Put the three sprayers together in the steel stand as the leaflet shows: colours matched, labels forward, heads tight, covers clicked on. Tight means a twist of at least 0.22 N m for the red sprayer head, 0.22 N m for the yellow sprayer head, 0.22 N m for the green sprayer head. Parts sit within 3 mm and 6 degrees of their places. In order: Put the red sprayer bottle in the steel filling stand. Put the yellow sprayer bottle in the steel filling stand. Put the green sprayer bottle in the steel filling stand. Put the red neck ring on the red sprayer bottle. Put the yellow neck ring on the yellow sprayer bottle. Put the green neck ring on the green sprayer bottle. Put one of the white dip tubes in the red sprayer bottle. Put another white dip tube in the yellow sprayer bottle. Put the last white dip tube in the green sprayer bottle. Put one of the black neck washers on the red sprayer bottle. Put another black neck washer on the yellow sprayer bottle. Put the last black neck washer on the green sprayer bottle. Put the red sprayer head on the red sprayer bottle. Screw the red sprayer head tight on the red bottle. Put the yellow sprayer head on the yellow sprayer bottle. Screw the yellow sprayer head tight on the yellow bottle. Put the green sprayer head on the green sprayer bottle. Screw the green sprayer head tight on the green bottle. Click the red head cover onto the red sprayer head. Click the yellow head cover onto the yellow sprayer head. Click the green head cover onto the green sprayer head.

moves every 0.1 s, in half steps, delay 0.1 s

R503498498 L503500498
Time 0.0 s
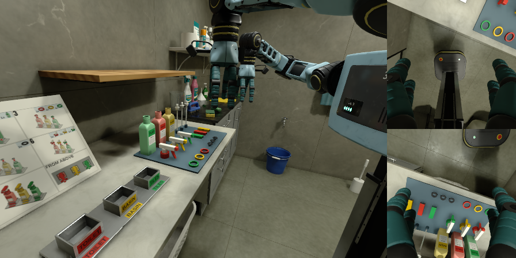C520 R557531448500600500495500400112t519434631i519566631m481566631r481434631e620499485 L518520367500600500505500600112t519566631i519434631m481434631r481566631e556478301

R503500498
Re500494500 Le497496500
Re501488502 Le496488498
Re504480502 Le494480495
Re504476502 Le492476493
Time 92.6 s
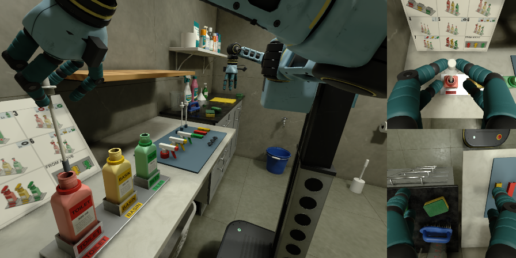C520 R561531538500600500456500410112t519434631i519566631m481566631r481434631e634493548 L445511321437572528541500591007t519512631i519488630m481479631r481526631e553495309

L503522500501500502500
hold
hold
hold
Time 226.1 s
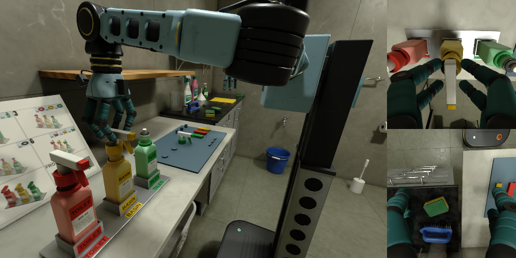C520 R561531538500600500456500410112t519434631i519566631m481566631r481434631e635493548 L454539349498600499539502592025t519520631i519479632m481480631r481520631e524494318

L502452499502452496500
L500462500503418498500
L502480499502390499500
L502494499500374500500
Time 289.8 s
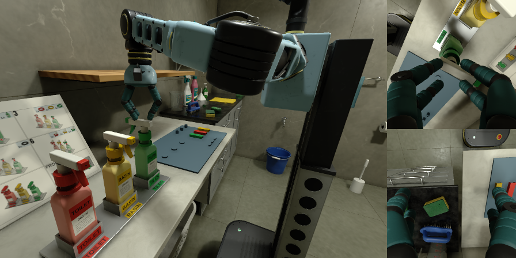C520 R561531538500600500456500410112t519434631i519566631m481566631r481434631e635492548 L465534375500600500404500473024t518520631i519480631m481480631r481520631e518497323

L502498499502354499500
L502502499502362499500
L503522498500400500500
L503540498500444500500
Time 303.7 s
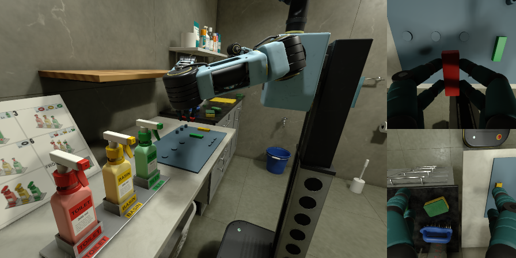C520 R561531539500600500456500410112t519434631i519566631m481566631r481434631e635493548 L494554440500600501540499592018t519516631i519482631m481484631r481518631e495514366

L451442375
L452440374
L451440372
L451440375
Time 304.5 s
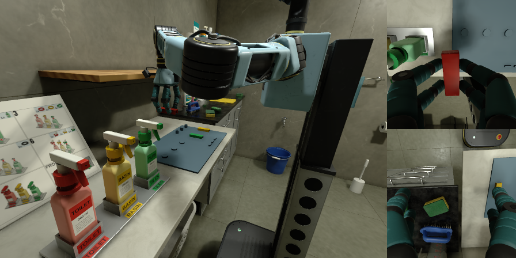C520 R561531539500600500456500410112t519434631i519566631m481566631r481434631e635493548 L477535400500600500540500591018t519516631i519482631m481484631r481518631e507501334

L448470367
L446484366
L448494365
L448498365
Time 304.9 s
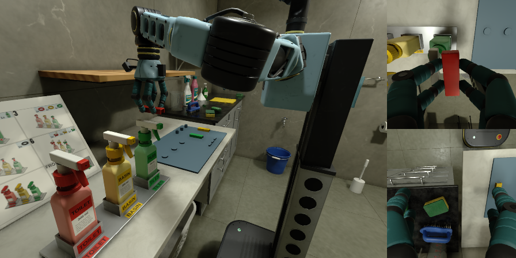C520 R561531538500600500456500410112t519434631i519566631m481566631r481434631e635493548 L469531379501600500540499591018t519516631i519482631m481484631r481518631e516496324

L448500365
L446500366
L446500366
L445500364
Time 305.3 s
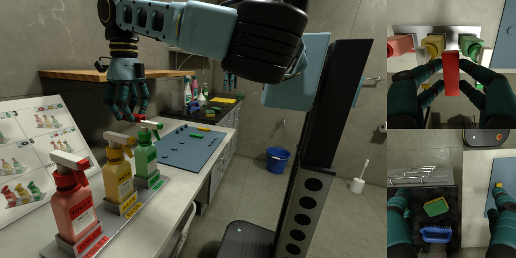C520 R561531538500600500456500410112t519434631i519566631m481566631r481434631e635492548 L460531357501600501540499591018t519516631i519482631m481484631r481518631e523493319

L448502365
L448502365
L449502369
L455502384
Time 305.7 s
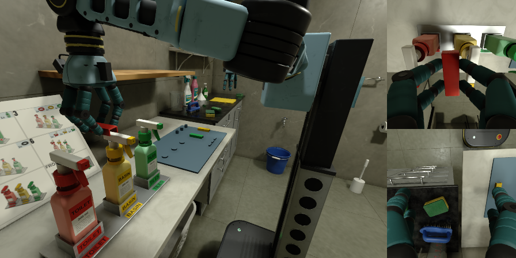C520 R561531538500600500456500410112t519434631i519566631m481566631r481434631e635492548 L451531336501600501540499591018t519516631i519482631m481484631r481518631e524493318

L464502407
L479502441
hold
hold
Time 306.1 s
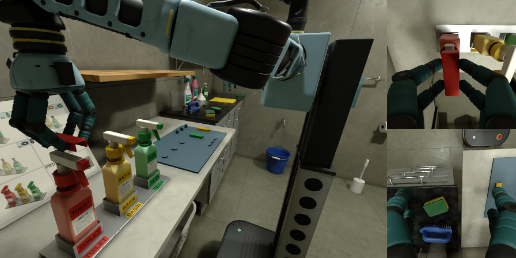C520 R560531538500600500456500410112t519434631i519566631m481566631r481434631e635492548 L445532321501600501540499592018t519516631i519482631m481484631r481518631e519494321

hold
hold
hold
L502500499
L499500498504504499500t500485494i500525489m500524489r500476490
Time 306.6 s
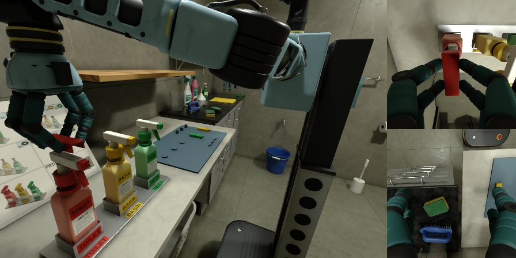C520 R561531538500600500456500410112t519434631i519566631m481566631r481434631e635492548 L445532321500600500540500592018t519516631i519482631m481484631r481518631e519494322

L493502500515510497500t500480491i500531484m500530484r500470485
L490506500526512491500i500531484m500530483r500470484
L490514497532508489500
L495520496527504490500
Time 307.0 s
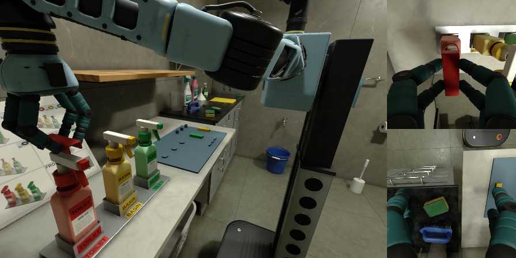C520 R561531538500600500456500410112t519434631i519566631m481566631r481434631e635492548 L444532321502600506544493590017t519516630i519483631m481484631r481517631e516495324

L499520496
L503516500508500497500
L506508505
L508504507494500502500
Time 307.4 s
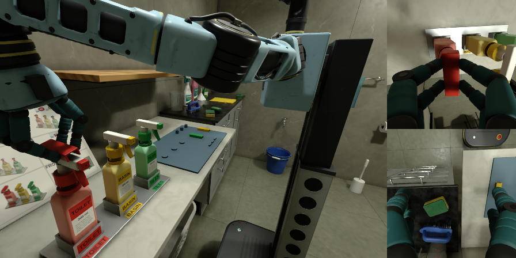C520 R560531538500600500456500410112t519434631i519566631m481566631r481434631e635493548 L443535320507598518545480587017t519516630i519483631m481484630r481517631e512497328

L507504510481500509500
L506504508472500513500
L508506507469500515500
L506506505477500512500
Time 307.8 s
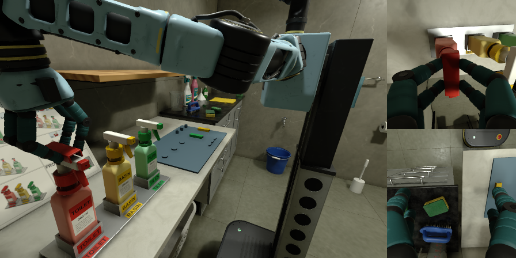C520 R560531538500600500456500410112t519434631i519566631m481566631r481434631e635492548 L443536321504599511545488589017t519516630i519483631m481484630r481517631e516496324

L504508502486500508500
hold
hold
hold
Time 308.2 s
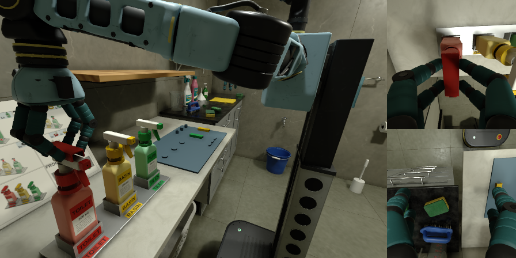C520 R561531539500600500456500410112t519434631i519566631m481566631r481434631e635492548 L444536322499600500545501589017t519515630i519482631m481484630r481517630e519495321

hold
L500494497
L500482497
L504472495
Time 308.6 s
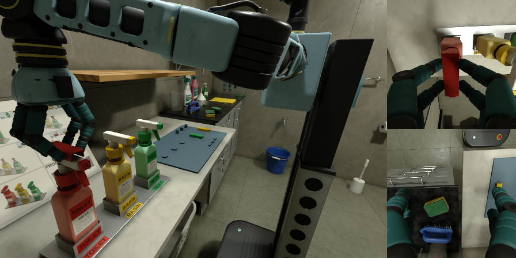C520 R561531539500600500456500410112t519434631i519566631m481566631r481434631e635492548 L444536322499600500545501589017t519515630i519482631m481484630r481517630e519495321

L508466494
L509474496
hold
hold
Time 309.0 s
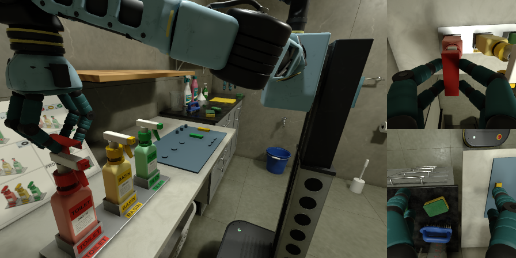C520 R561531538500600500456500410112t519434631i519566631m481566631r481434631e635492548 L444532321499600500545501589017t519515630i519482631m481484630r481517630e519495321

L503498500499500498500
hold
L503498500
hold
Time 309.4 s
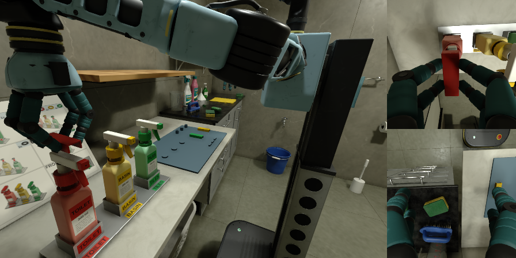C520 R560531538500600500456500410112t519434631i519566631m481566631r481434631e635492548 L444531321499600500545501589017t519515630i519482631m481484630r481517630e519495322

hold
L498502501510498497500
L493506500521498495500
L492512496532498489500i500532483m500531482r500471485
L492518493535500487500
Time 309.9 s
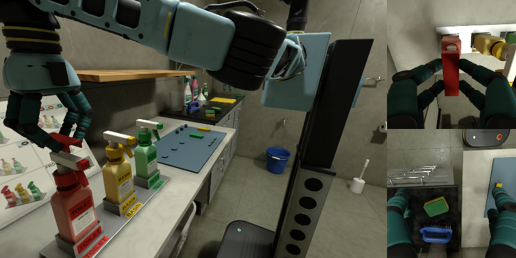C520 R561531538500600500456500410112t519434631i519566631m481566631r481434631e635492548 L444532321501600504545496589017t519515630i519482631m481484630r481517630e518495323

L498520494529500489500
L500520497520500490500
L504512499
hold
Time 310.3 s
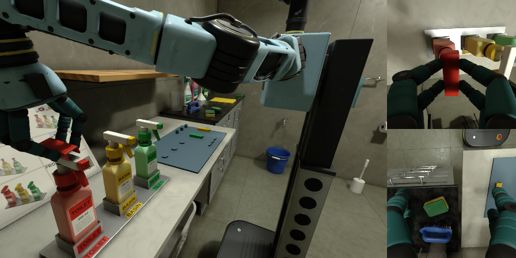C520 R560531538500600500456500410112t519434631i519566631m481566631r481434631e635492548 L442535320507597521543478587017t519515630i519482631m481484630r481517630e511497329

hold
hold
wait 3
L502498503
hold
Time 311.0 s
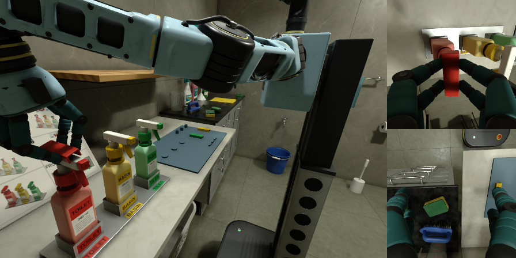C520 R561531538500600500456500410112t519434631i519566631m481566631r481434631e635492548 L443536320509597523543476587017t519515630i519482631m481484630r481517630e510497330

hold
hold
L505498504
L508498507498500501500
L509498509489500505500
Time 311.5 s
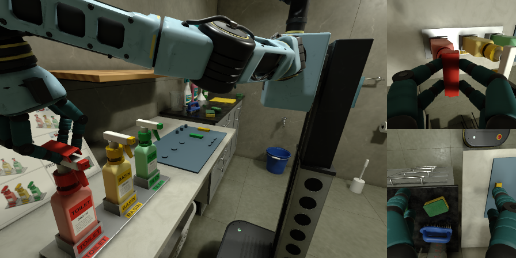C520 R561531538500600500456500410112t519434631i519566631m481566631r481434631e635492548 L443536321509597523543476587017t519515630i519482631m481484630r481517630e510497329

L509500509480500510500
L507502510472500513500
L507504510471500514500
L506506508474500512500
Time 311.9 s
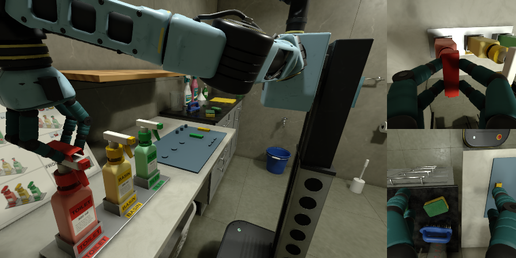C520 R561531538500600500456500410112t519434631i519566631m481566631r481434631e635492548 L443536322503599511544488589017t519515630i519482631m481484630r481517630e515497325

L505506504480500510500
L503504500488500507500
hold
hold
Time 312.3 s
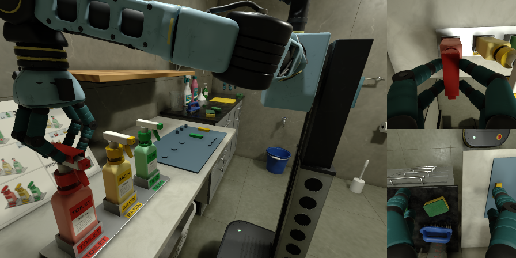C520 R561531538500600500456500410112t519434631i519566631m481566631r481434631e635492548 L443537322498600500544501590017t519515630i519482631m481484630r481517630e520495321

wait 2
L504504499
L504512499
L504518499
L503518500
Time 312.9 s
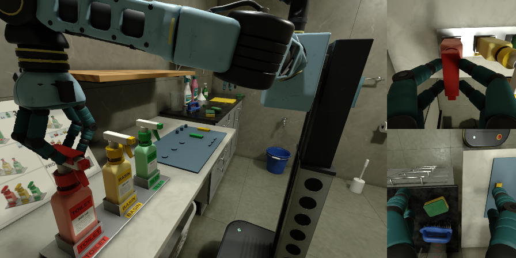C520 R561531538500600500456500410112t519434631i519566631m481566631r481434631e635492548 L444538322498600500544501590017t519515630i519482631m481484630r481517630e520495321

L503516500
L501520502
L500520500
L499518498t500480491m500530484
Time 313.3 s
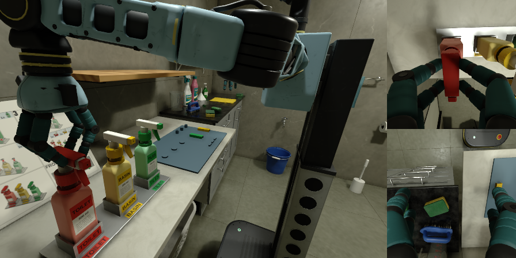C520 R561531539500600500456500410112t519434631i519566631m481566631r481434631e635492548 L444539322497600500544502590017t519515630i519482631m481484630r481517630e521495320

L499506498
L499496498
L500490500
L500484500
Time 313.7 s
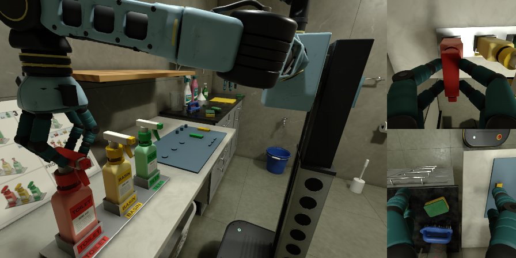C520 R561531539500600500456500410112t519434631i519566631m481566631r481434631e635492548 L444539322498600499544502590017t519515630i519482631m481484630r481517630e521495320

hold
hold
hold
L503496500
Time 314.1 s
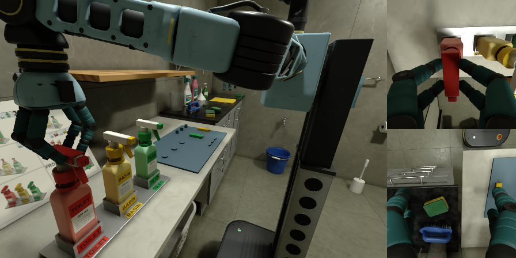C520 R560531538500600500456500410112t519434631i519566631m481566631r481434631e635492548 L444538322498600500544501590017t519515630i519482631m481484630r481517630e520495321

hold
hold
L503502500
L504506499502502503500
L504508499
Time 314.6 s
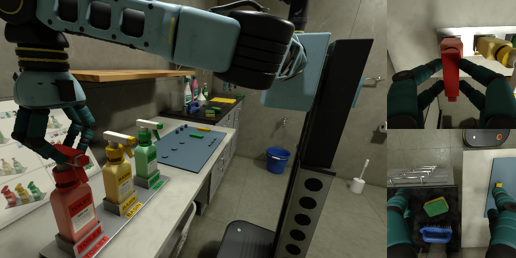C520 R561531538500600500456500410112t519434631i519566631m481566631r481434631e635492548 L444538322498600500544501590017t519515630i519482631m481484630r481517630e520495321

hold
hold
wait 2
Lt500490496i500517494m500516494r500484494
Lt500499500i500499500m500499500r500499500
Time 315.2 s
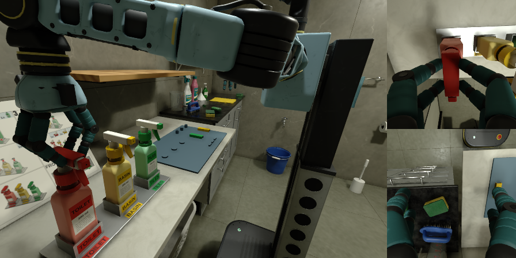C520 R561531538500600500456500410112t519434631i519566631m481566631r481434631e635492548 L444539322497600500545501589017t519515630i519482631m481484630r481517630e521495320

Lt500502500i500498500m500498500r500502500
Lt500504500i500496500m500496500r500504500
Lt500508500i500494499m500493500r500508500
Lt500509500i500494499m500492500r500508500
L503498500t500506500m500494500r500505500
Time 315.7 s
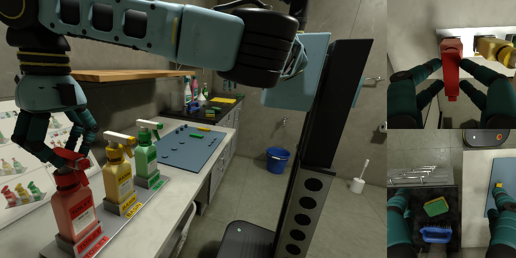C520 R561531538500600500456500410112t519434631i519566631m481566631r481434631e635492548 L444539322497600501545501589026t519520630i519478631m481480631r481521631e521495320

Li500498500m500497500
hold
hold
L505472506
L509450516
